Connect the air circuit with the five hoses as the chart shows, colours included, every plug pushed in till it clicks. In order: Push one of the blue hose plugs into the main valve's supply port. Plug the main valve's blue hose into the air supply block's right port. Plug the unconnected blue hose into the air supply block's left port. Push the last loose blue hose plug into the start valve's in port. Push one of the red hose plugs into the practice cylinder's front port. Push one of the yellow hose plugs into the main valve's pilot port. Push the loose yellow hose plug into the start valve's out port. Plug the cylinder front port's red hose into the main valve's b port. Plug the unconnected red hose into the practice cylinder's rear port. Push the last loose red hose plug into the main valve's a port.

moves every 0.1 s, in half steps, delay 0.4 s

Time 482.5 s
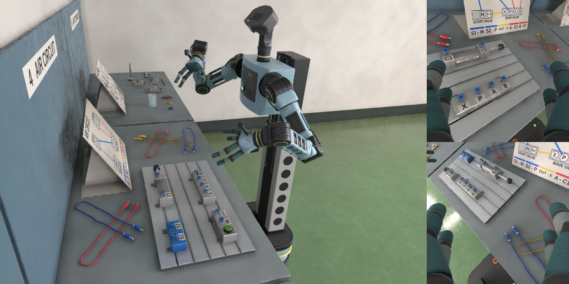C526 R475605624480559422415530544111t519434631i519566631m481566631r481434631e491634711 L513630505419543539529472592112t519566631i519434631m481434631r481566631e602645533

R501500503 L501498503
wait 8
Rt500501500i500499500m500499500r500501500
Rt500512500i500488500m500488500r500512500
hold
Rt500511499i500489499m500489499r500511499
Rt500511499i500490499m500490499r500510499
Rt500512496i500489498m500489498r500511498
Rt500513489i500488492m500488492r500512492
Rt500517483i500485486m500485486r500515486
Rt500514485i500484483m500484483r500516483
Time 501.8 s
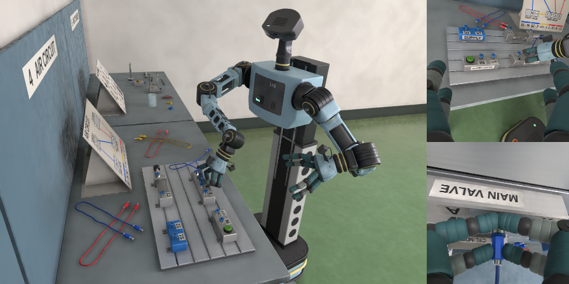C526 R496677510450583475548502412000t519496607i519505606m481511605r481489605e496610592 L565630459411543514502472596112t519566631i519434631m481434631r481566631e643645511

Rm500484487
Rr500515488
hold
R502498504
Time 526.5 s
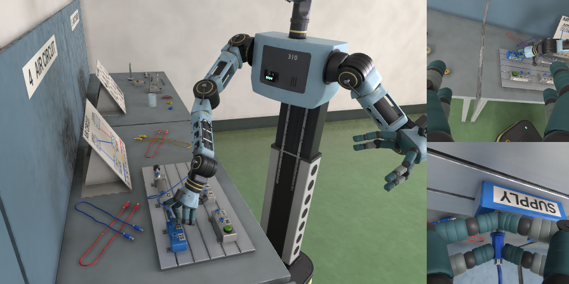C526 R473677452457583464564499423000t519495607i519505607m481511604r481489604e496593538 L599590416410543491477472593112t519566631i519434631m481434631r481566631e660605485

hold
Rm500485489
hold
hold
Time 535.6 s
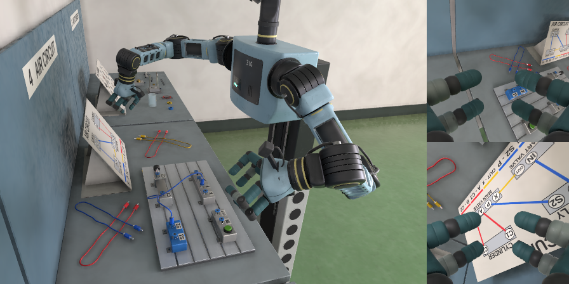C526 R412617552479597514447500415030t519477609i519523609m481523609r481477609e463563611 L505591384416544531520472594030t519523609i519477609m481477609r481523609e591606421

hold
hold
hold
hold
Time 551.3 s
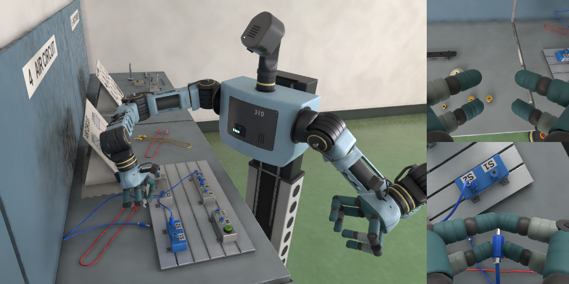C526 R456648442529595493479499402000t519494607i519505606m481511608r481488608e433601522 L566612376415550481478500598030t519523609i519477609m481477609r481523609e632637438

R554514497502476542500
R550520498500476543500
R546526497498476543500
R542530498498476543500
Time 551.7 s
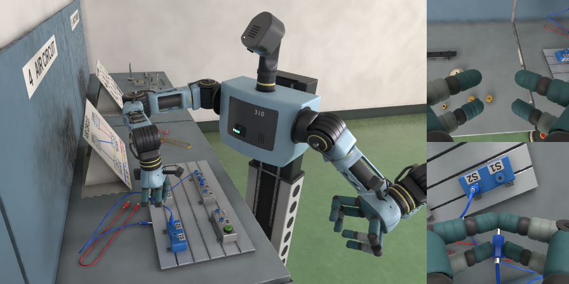C526 R466648441506600499493500400000t519494607i519505606m481511608r481488608e436597513 L566612376415550481478500598030t519523609i519477609m481477609r481523609e632637438

R535536498496478542500
R531542499494478542500
R522546501492476541500
R518548502492476539500e535500459
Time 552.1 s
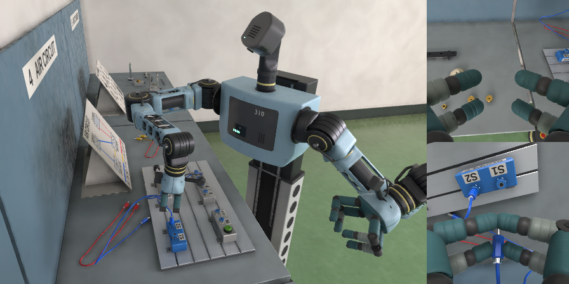C526 R473652440481598498508500400000t519494607i519505606m481511608r481488608e441595505 L566612376415550481478500598030t519523609i519477609m481477609r481523609e632637438

R510544502491478535500
R506536501493484529500
R501524502494490517500
hold
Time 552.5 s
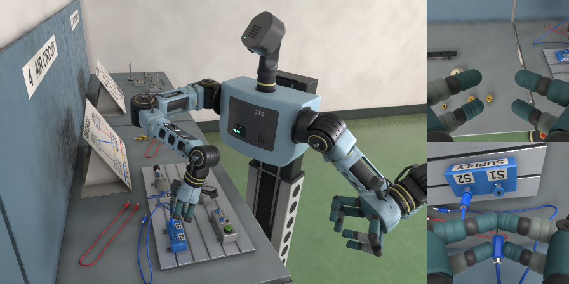C526 R477660439458590491521500402000t519494607i519505606m481511608r481488608e447596498 L566612376415550481478500598030t519523609i519477609m481477609r481523609e632637438

hold
hold
R500498502500500500500
hold
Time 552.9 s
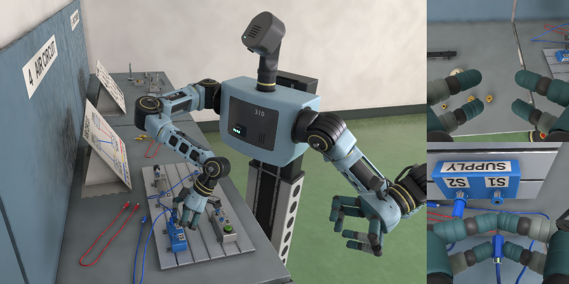C526 R477665439448584485528500404000t519494607i519505606m481511608r481488608e449596494 L566612376415550481478500598030t519523609i519477609m481477609r481523609e632637438

hold
R499508504500500502500
R499518504501500502500
R499528504
R501534504501500502500
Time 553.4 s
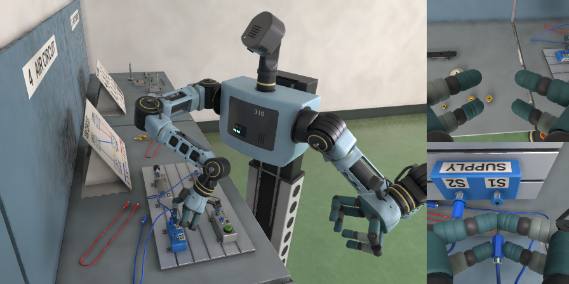C526 R477665439448584484529500404000t519494607i519505606m481511608r481488608e449596494 L566612376415550481478500598030t519523609i519477609m481477609r481523609e632637438

R501532504
R501524504
R500516502
R500514502
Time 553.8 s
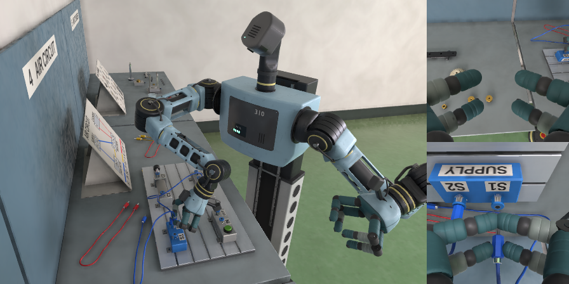C526 R477668439447583485529501404000t519494607i519505606m481511608r481488608e450598494 L566612376415550481478500598030t519523609i519477609m481477609r481523609e632637438

R500512502
R499510504
R499506504
hold
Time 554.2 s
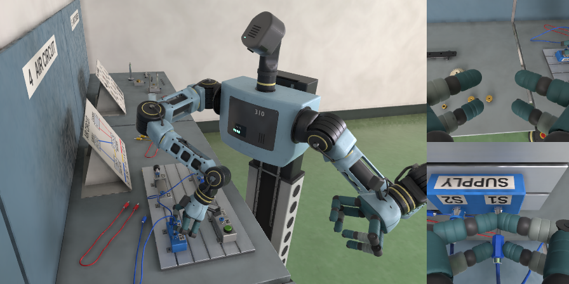C526 R477672439446583485528501404000t519494607i519505606m481511608r481488608e451600493 L566612376415550481478500598030t519523609i519477609m481477609r481523609e632637438

hold
R500500502
hold
hold
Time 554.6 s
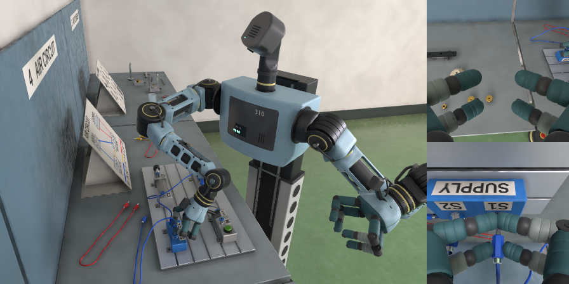C526 R477674439446583485528501404000t519494607i519505606m481511608r481488608e451601493 L566612376415550481478500598030t519523609i519477609m481477609r481523609e632637438

hold
hold
hold
R499502504
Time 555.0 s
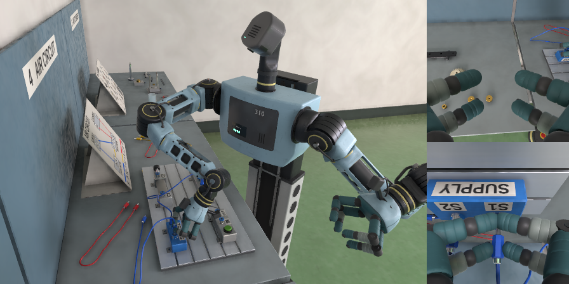C526 R477674439446583485528501404000t519494607i519505606m481511608r481488608e451601493 L566612376415550481478500598030t519523609i519477609m481477609r481523609e632637438

hold
hold
R500500502
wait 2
R500508502t500508494i500489490m500485488r500515488
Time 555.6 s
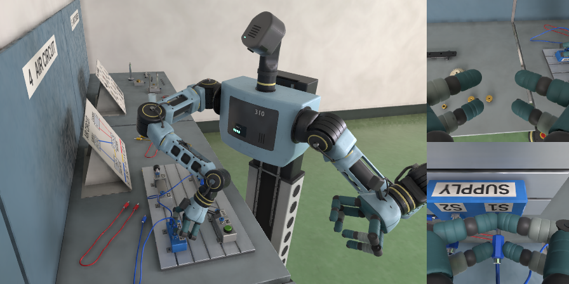C526 R477674440446583485529501404000t519494607i519505606m481511608r481488608e451601493 L566612376415550481478500598030t519523609i519477609m481477609r481523609e632637438

R498518501i500488489m500484487
R497526503
R495528503r500515488
R495530503t500508493
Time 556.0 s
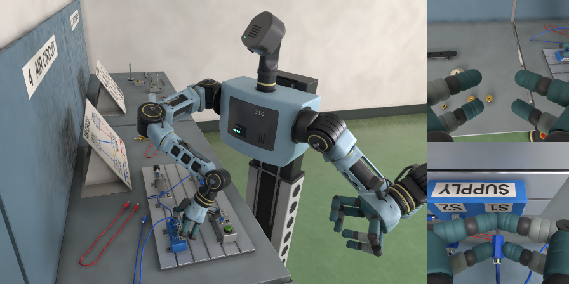C526 R477674439446583485528501404000t519495607i519505606m481511608r481488608e451601493 L566612376415550481478500598030t519523609i519477609m481477609r481523609e632637438

R493532502m500485488
R495526503
R495522503t500508494m500485489
R497514503
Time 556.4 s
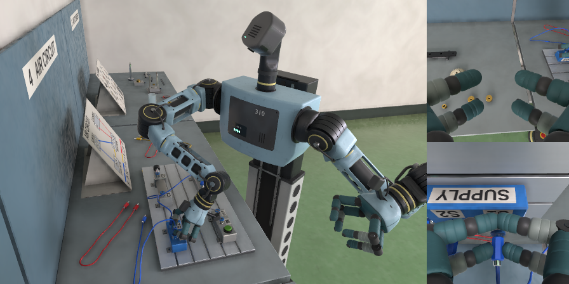C526 R477677439446583485528501404000t519495607i519505606m481511607r481489606e452602493 L566612376415550481478500598030t519523609i519477609m481477609r481523609e632637438

R499504504
R501498504
R501492504
R501492504
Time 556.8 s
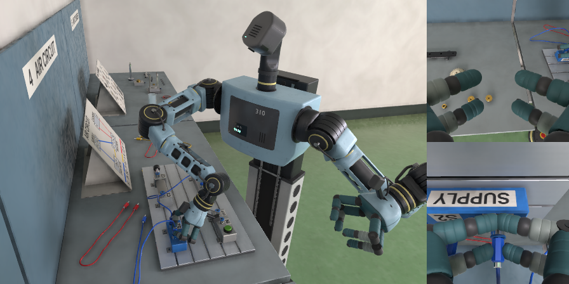C526 R477677439446583485528501404000t519495605i519505605m481511606r481489605e452603493 L566612376415550481478500598030t519523609i519477609m481477609r481523609e632637438

R501494504
hold
Rm500484487
hold
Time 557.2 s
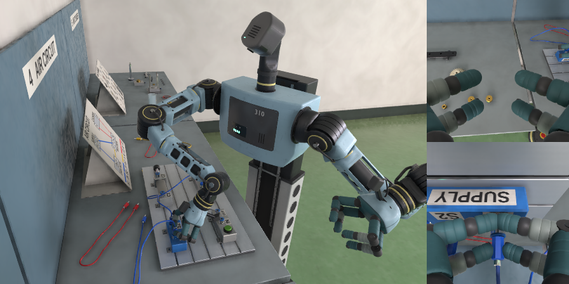C526 R477677439447583485529501404000t519495606i519505606m481511607r481489607e452603493 L566612376415550481478500598030t519523609i519477609m481477609r481523609e632637438

hold
Rt500506495i500490491m500486488r500514489
Rt500499499i500498497m500493494r500506495
Rt500490502i500509502m500503500r500497500
Rt500488503i500513503m500506501r500494501
Rm500507501r500493502
hold
Rm500502501r500498501
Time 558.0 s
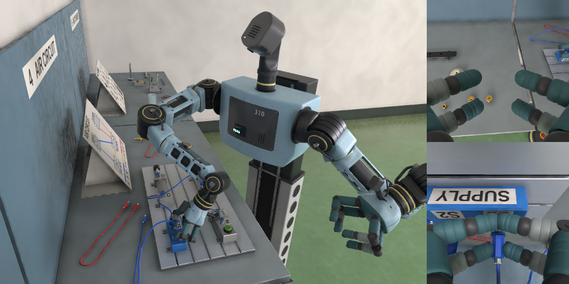C526 R477677439446583485529501404000t519493606i519505606m481512608r481488608e452603493 L566612376415550481478500598030t519523609i519477609m481477609r481523609e632637438

hold
R503484505m500499500e501486496
R508456508
R505422512500500498500
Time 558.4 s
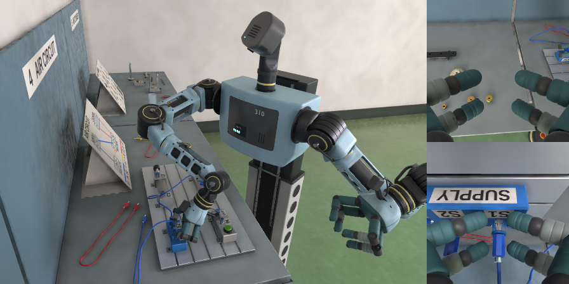C526 R477676439446583485528501404017t519483609i519517609m481518609r481482609e452603493 L566612376415550481478500598030t519523609i519477609m481477609r481523609e632637438

R493396513
R471386516
R446388518500500498500
R425396519500502498500t500495500i500505500m500505500r500495500
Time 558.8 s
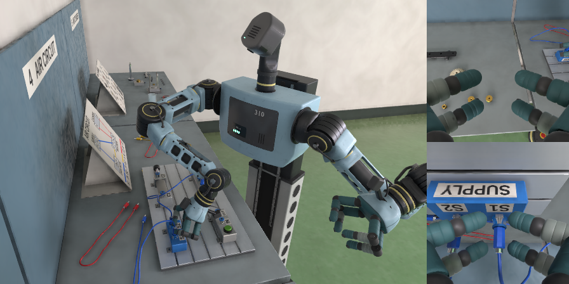C526 R478672440446583485529501404019t519482609i519518609m481518609r481482609e451601493 L566612376415550481478500598030t519523609i519477609m481477609r481523609e632638438

R410404521500502498500e454448571
R402414523500502498500e456452578
R395422526e459458585
R392430529500500498500i500501500e464466588
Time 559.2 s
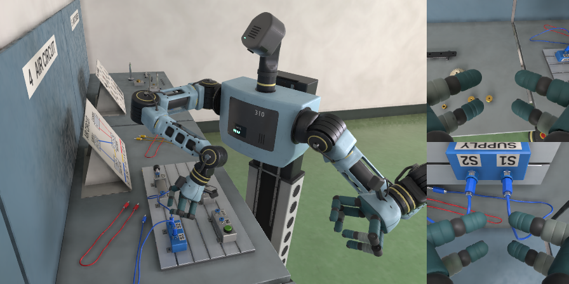C526 R471652443448584485529500404021t519481609i519519609m481519609r481481609e444590501 L566612376415550481478500598030t519523609i519477609m481477609r481523609e632638438

R389436533
R388440536500502498500
R385444540
R388446547500502498500
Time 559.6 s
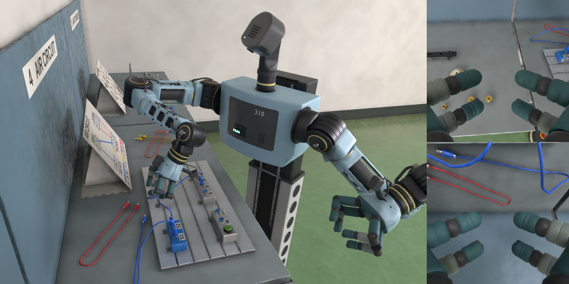C526 R454638446449585485529500404029t519477609i519523609m481523609r481477609e436583515 L566612376415550481478500598030t519523609i519477609m481477609r481523609e632637438

R390450553
R394452563
R400456572500500500500
R411458585500500498500e503500596
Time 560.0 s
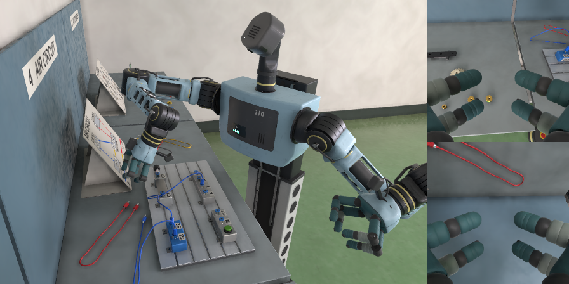C526 R437630451450586485528500404029t519477609i519523609m481523609r481477609e433581527 L566612376415550481478500598030t519523609i519477609m481477609r481523609e632638438

R426462599
R448466603500502498500
R470476596
R488484573
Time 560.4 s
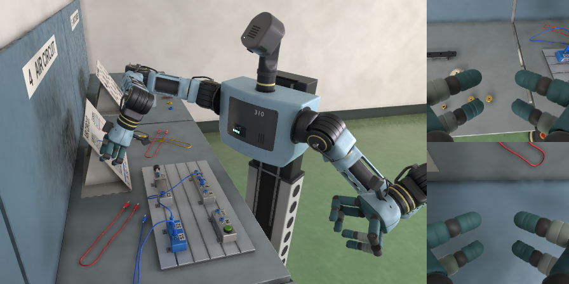C526 R418621463452586485529500404029t519477609i519523609m481523609r481477609e431581547 L566612376415550481478500598030t519523609i519477609m481477609r481523609e632638438

R498492543
hold
hold
hold
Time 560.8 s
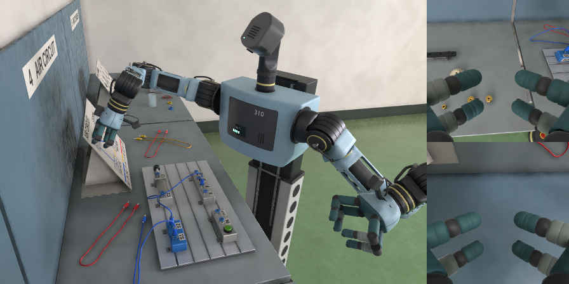C526 R411617479453587485528499404029t519477609i519523609m481523609r481477609e434583562 L566612376415550481478500598030t519523609i519477609m481477609r481523609e632638438

hold
hold
hold
R501498502
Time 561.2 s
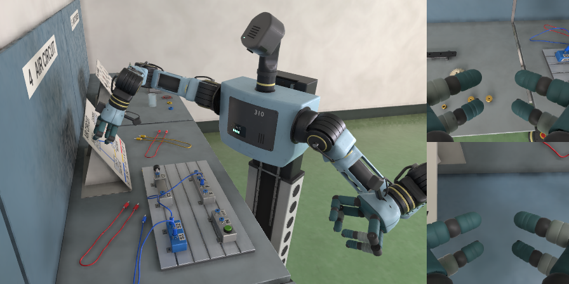C526 R411616481452587486528500404029t519477609i519523609m481523609r481477609e434583564 L566612376415550481478500598030t519523609i519477609m481477609r481523609e632638438

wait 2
B500499498
B500497492
B500495482
B500492472
R499500504 B499489462
B499486453
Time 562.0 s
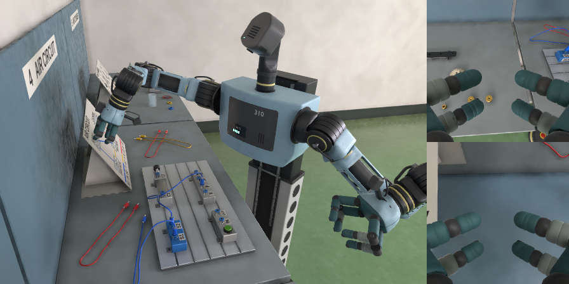C526 R411616482452587486527500404029t519477609i519523609m481523609r481477609e434583565 L565612376415550482479500598030t519523609i519477609m481477609r481523609e631638438

B499484445
B499481438
B498479431
B498478425
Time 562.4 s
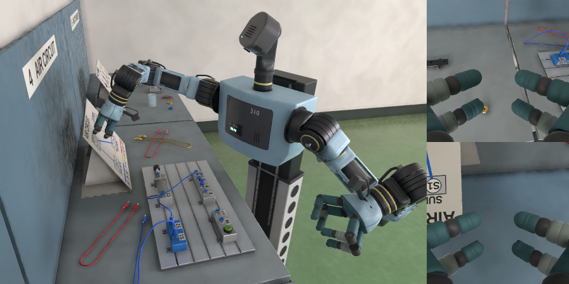C526 R407616494451587490521500402029t519477609i519523609m481523609r481477609e436583575 L553613377414550488486500599030t519523609i519477609m481477609r481523609e624638435

B498477421
B498476418
B497475415
B497474414
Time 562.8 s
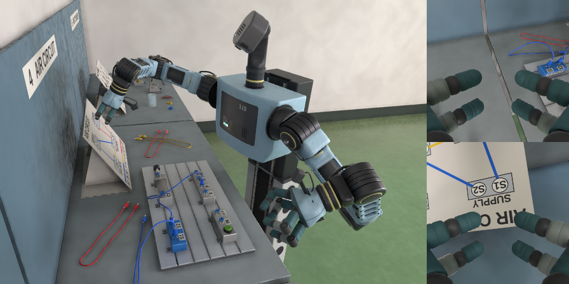C526 R400616530450587500501500400029t519477609i519523609m481523609r481477609e446583608 L520612387414550505506500600030t519523609i519477609m481477609r481523609e598638428

B498474415
B498475416
B498476418
B498477422
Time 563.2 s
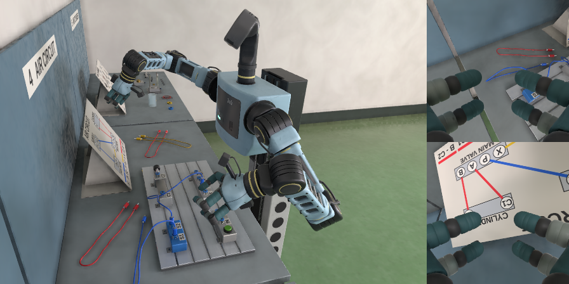C526 R401616568451587510480500402029t519477609i519523609m481523609r481477609e460583631 L489612403416550523526500596030t519523609i519477609m481477609r481523609e577638428

B498479428
B498480434
B498482440
B499485447
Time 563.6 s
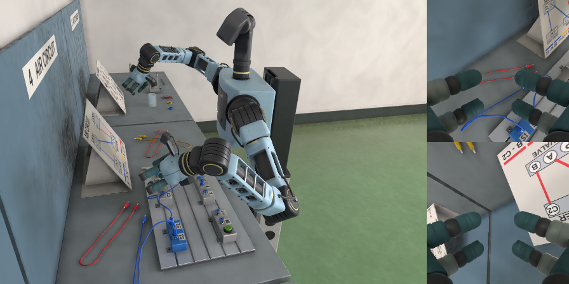C526 R411616612455587521457500410029t519477609i519523609m481523609r481477609e484583659 L457612431424550542549500587030t519523609i519477609m481477609r481523609e548638433

B499487456
B500490466
B500493475
B500496485
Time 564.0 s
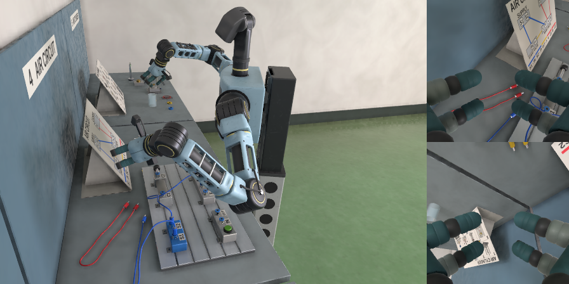C526 R430616647461587530439500421029t519477609i519523609m481523609r481477609e513583678 L436612460435550557566500575030t519523609i519477609m481477609r481523609e523638444

hold
hold
hold
hold
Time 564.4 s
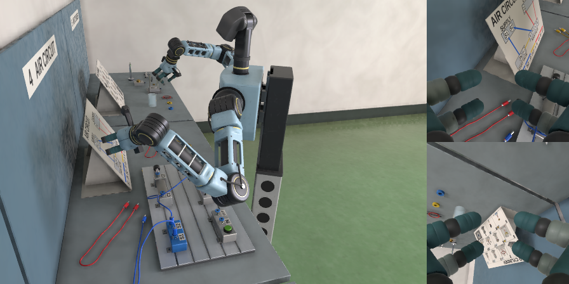C526 R440616661464587534432500427029t519477609i519523609m481523609r481477609e523583683 L428612474441550563573500569030t519523609i519477609m481477609r481523609e515638449

hold
hold
E503499
E518498
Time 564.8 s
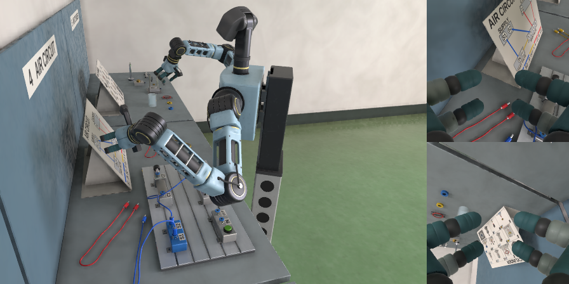C526 R440616661464587534431500427029t519477609i519523609m481523609r481477609e523583684 L428612475441550563573500568030t519523609i519477609m481477609r481523609e515638449

E545496
E578494
E610492
E636490
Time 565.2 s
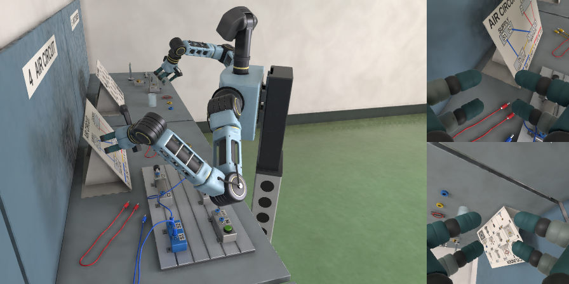C526 R440616661464587534431500427029t519477609i519523609m481523609r481477609e523583683 L428612475441550563573500568030t519523609i519477609m481477609r481523609e515638449

E654489
E662488
E659488
E647489
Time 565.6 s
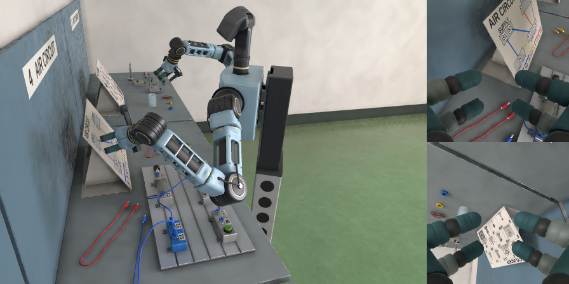C526 R440616661464587534431500427029t519477609i519523609m481523609r481477609e523583683 L428612475441550563573500568030t519523609i519477609m481477609r481523609e515638449

E625491
E596493
E560496
hold
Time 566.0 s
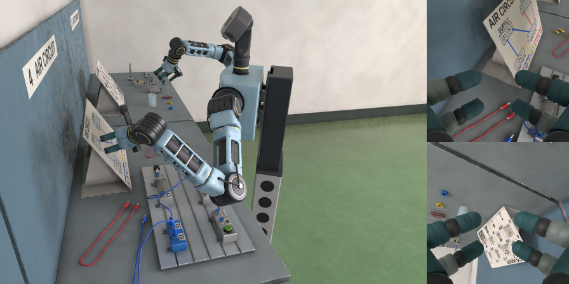C526 R440616661464587534431500427029t519477609i519523609m481523609r481477609e523583683 L428612475441550563573500568030t519523609i519477609m481477609r481523609e515638449

hold
hold
hold
hold
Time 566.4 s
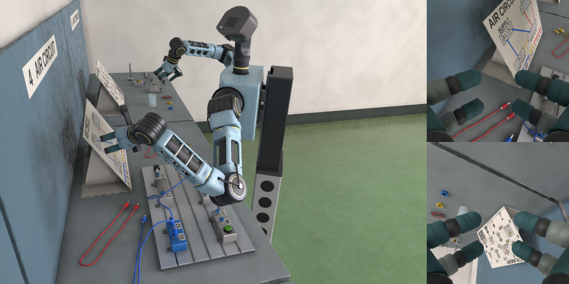C526 R440616661464587534431500427029t519477609i519523609m481523609r481477609e523583683 L428612475441550563573500568030t519523609i519477609m481477609r481523609e515638449

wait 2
L502498501501500498500
L501500508503500495500
L499500519511500488500
L495500531517500480500
L494500543525500471500e476492493
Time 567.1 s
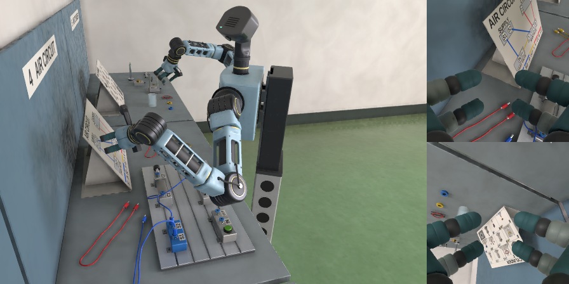C526 R440616661464587534431500427029t519477609i519523609m481523609r481477609e523583683 L428612475441550563573500568030t519523609i519477609m481477609r481523609e515638449

L494502554530500460500e469490493
L494504564534498448500e463488491
L495506573536496435500e459480488
L499508578537494423500e456474486
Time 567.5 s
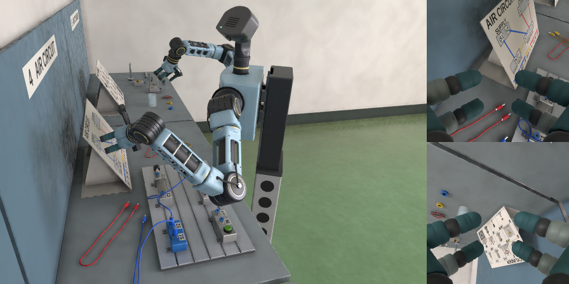C526 R440616661464587534431500427029t519477609i519523609m481523609r481477609e523583683 L427612478445550567573490568030t519523609i519477609m481477609r481523609e513636448

L504510581535490412500e454470485
L510514583531488400500e453466484
L514520581525482388500e451460483
L519524574517476378500e453456484
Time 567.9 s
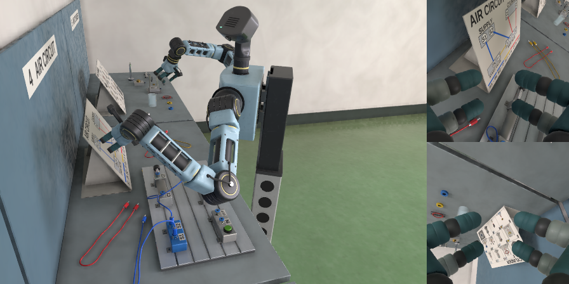C526 R440616661464587534431500427029t519477609i519523609m481523609r481477609e523583683 L426613489460551576563455563030t519523609i519477609m481477609r481523609e507633446

L522528567508468366500e455450483
L527532556499462360500e457446484
L529538545489454353500e462440485
L530542531477446349500e469440485
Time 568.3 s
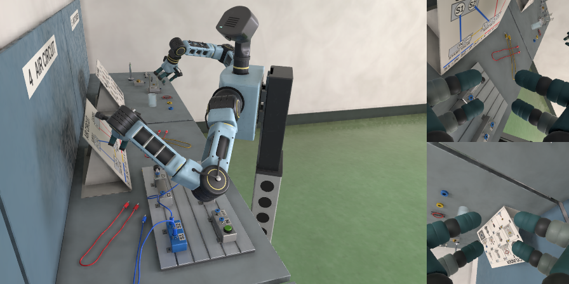C526 R440616661464587534431500427029t519477609i519523609m481523609r481477609e523583683 L428616502482553583527422556030t519523609i519477609m481477609r481523609e501629444

L527544514466438347500e470432486
L526544498457432345500
L524544483450424345500
L522544469444418346500e495428487
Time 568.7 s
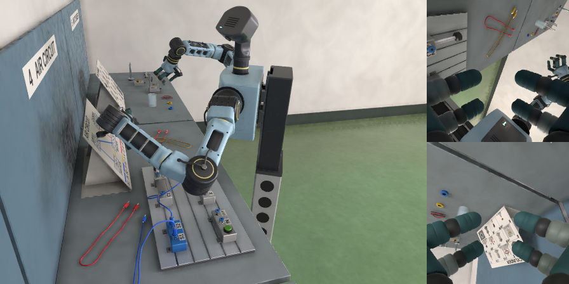C526 R440616661464587534431500427029t519477609i519523609m481523609r481477609e523583684 L432621512509555583452429552030t519523609i519477609m481477609r481523609e493620441

L519540455441414351500e501432488
L516536443439410354500e508434489
L514532434440408360500e513436492
L513530426442408364500e519440491
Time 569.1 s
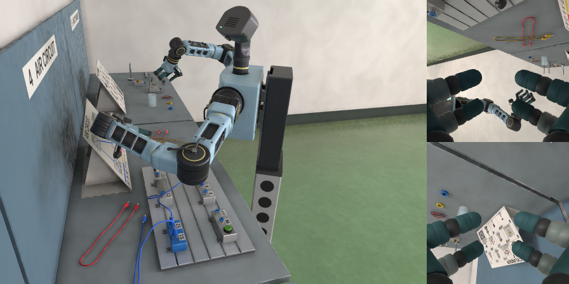C526 R440616661464587534431500427029t519477609i519523609m481523609r481477609e523583684 L437630513531555578405522523030t519523609i519477609m481477609r481523609e489606438

L512526420446408372500e522446493
L511520418450408379500e526456494
L511516418456412386500e531460495
L515512420463416393500e532464496
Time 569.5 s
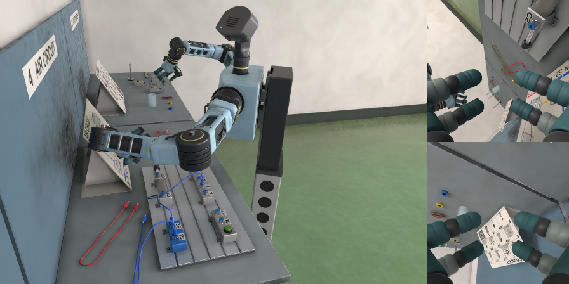C526 R440616661464587534431500427029t519477609i519523609m481523609r481477609e523583684 L439636503536552577459583464030t519523609i519477609m481477609r481523609e491593436

L515510423469420402500e531466497
L515508427473426413500e531472497
L516506433480434425500e530474499
L514504442484444435500e527480500
